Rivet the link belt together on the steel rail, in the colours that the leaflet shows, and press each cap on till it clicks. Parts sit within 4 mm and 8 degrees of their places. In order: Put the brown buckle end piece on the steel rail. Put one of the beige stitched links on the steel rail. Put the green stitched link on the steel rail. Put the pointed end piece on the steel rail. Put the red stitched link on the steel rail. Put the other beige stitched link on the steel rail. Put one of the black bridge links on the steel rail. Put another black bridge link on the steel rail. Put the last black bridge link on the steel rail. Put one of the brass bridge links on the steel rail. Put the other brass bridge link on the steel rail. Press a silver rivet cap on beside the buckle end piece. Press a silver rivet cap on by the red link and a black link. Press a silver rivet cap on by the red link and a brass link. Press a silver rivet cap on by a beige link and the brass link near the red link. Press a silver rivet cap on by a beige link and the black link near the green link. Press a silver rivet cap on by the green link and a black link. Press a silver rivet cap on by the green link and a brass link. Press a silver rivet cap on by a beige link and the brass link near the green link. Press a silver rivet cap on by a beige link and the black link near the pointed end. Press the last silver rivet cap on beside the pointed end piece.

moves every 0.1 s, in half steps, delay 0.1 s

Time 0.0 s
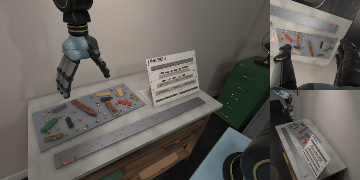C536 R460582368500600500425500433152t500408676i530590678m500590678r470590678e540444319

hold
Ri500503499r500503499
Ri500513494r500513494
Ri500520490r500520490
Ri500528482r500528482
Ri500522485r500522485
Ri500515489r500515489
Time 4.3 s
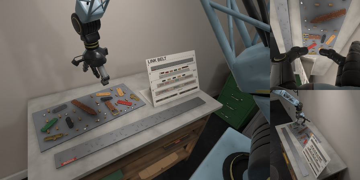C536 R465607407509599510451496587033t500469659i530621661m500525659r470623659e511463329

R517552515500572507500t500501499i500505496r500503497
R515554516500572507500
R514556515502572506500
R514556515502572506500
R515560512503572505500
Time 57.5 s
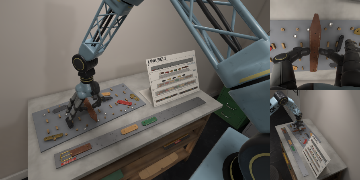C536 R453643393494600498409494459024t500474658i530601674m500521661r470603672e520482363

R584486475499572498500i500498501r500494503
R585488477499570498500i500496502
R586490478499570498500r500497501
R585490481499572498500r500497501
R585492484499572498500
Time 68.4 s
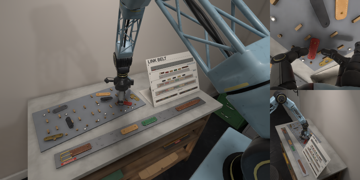C536 R492653426501600505507495600036t500469658i530624657m500529660r470623659e512487361

R500510500
R500510500
R501510502
R500510500
R500510500
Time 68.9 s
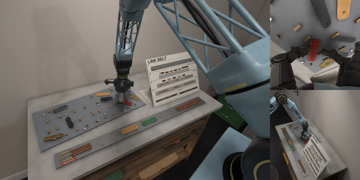C536 R492655426501600505507495600036t500469658i530624657m500529660r470623659e512489362

R500508500
R500508500
R500508500
R502508499
R502504499
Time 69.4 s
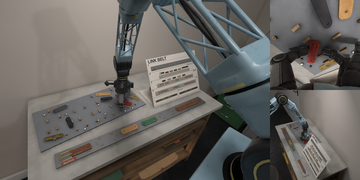C536 R492657427501600505507495600036t500469658i530624657m500529660r470623659e511491363

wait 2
Rt500503500m500497500r500502498
Rt500505500m500495500
hold
Rm500495500
Rt500498500m500495500
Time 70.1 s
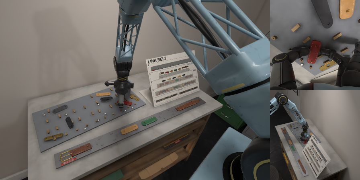C536 R492658426501600505507495600028t500473657i530624657m500524660r470622660e511491363

Rt500499500m500499499
Rt500501499i500497503m500496498r500501499
Rt500504499i500494505m500495497r500497502
R500494500i500493506m500494497r500493506
R500480500t500505498i500492506m500492497r500492506
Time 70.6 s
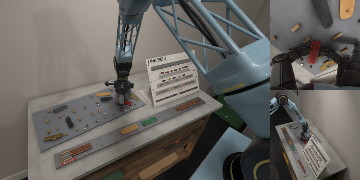C536 R492658426501600505507495600027t500472657i530622659m500522660r470620661e511491363

R500468500i500492506r500494504
R500460500t500506498i500492506r500495503
R499468503i500492505r500494504
R498482501i500492505m500493497r500493505
R500494500500500500500i500492505r500493504
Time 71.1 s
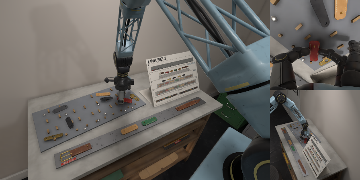C536 R492650426501600506507494600024t500473658i530609668m500520659r470608670e513485360

Ri500492505r500497502
Rt500506498i500492504r500501499
R500496496500496500500i500492504r500499500
R499486491500488500500r500499500
R496478483500472500500i500496502r500497501
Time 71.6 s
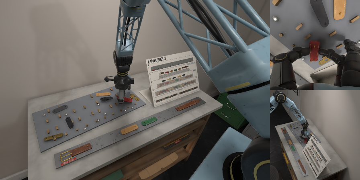C536 R492649426500600506505494600024t500473658i530598675m500521659r470603673e514484360

R497478476501456497500r500496502
R494480468501442497500
R494482461501432497500r500495502
R494484457501428497500
R491488453501426497500
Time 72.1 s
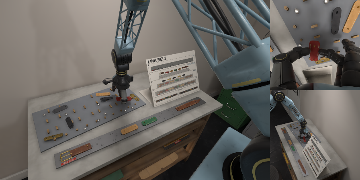C536 R490644418499600506459494591024t500473658i530595676m500521659r470597675e520477357

R491490453502428499500r500498501
R493492452502428499500
R493492452502426499500
R492494450502426499500
R492496450502428499500
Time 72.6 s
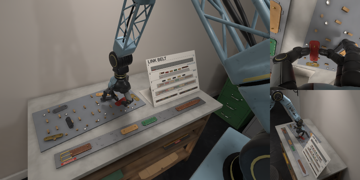C536 R488642406496600507412493546024t500473658i530595676m500521659r470595676e527471356

R494498449502428499500
R492498450502428499500
R495500451503426501500
R495500451501426502500
R495502451501428502500
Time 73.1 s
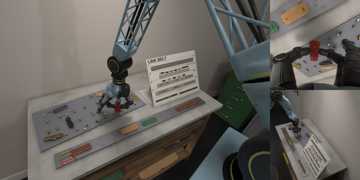C536 R486642393492599506402494482024t500473658i530595676m500521659r470595676e533469357

R495502451501428502500
R492504450501428502500
R495506451501428502500
R493508452499426503500
R495508451499426503500
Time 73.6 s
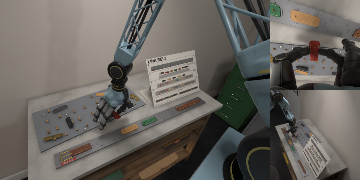C536 R484642380488599502434494426024t500473658i530595676m500521659r470595676e540470361

R496510453500428504500
R494512454500428504500
R493514452499426503500
R493516455498426504500
R494518457498428504500
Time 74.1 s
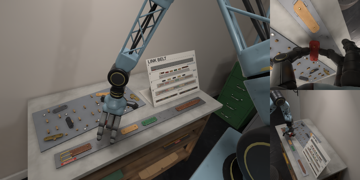C536 R482645368487599494494493400024t500473658i530595676m500521659r470595676e547475369

R496522460497432502500
R496526467498440501500
R497526476498454501500
R497528481498472501500
R499522487498488501500
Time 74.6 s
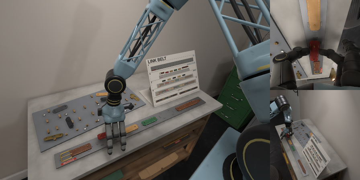C536 R481651359491599487545492411024t500473658i530595676m500521659r470595676e548486378

hold
hold
hold
R500500500500500500500
hold
R497504499
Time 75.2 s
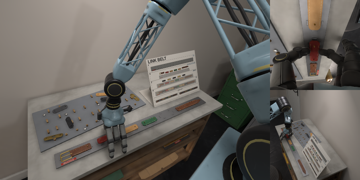C536 R481653358491599486548492413024t500473658i530595676m500521659r470595676e548487378

R497506499499500503500
R497508499
R501508502
R500510500
R500510500
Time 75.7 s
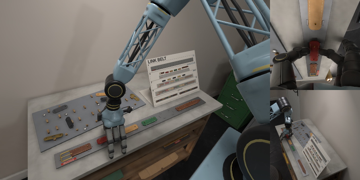C536 R481655358490598486548492413024t500473658i530595676m500521659r470595676e546488379

hold
R500498500
hold
hold
hold
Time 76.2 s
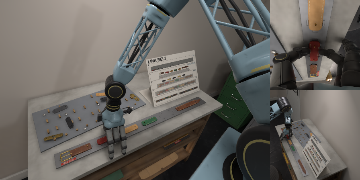C536 R481656358490598486548492413024t500474658i530595676m500521660r470595676e546488379

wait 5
Rt500503499m500496499
Rt500501500m500499500
Rt500499500m500501500
hold
Rt500498500m500502500
Rt500497500i500510495m500504500r500510495
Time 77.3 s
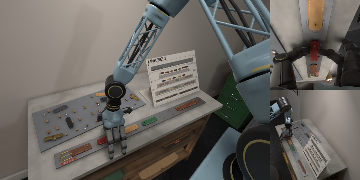C536 R481656358490598486548492413025t500473658i530595676m500521660r470595676e546488379

Rt500496499i500519490m500506500r500517491
Ri500523486r500520488
Rr500516489
Rt500499500r500513490
Rt500500501i500505496r500510492
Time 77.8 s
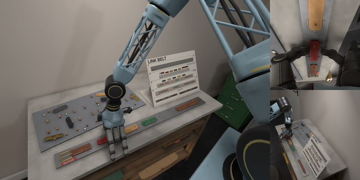C536 R481656358490598486548492413035t500469657i530616665m500527660r470616664e546488379

Rr500507494
Rt500501500i500505496
Ri500505496
Ri500505496r500501499
R499490503
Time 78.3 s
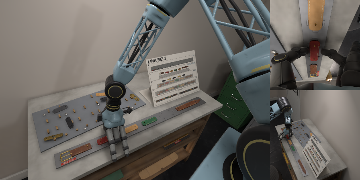C536 R481656358490598486548492413035t500470658i530621660m500528660r470624657e546488379

R498472504
R492456521502502499500
R482450550501506497500
R470454583502510496500
R460464609504514495500
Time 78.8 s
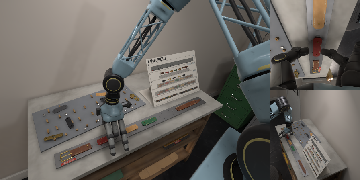C536 R479648363490599487546493412034t500470658i530625657m500528660r470624657e552485378

R455474619504514495500
R452484621504514495500
R454490624504514495500
R454494624506514494500
R454500624506514494500
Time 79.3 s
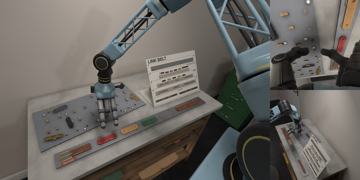C536 R467641396494599490534493406034t500470658i530625657m500528660r470624657e553495385

R454506624506514494500e466558524
R454512622506514494500
R453518623506514494500
R455524612506514494500
R463532597504512495500
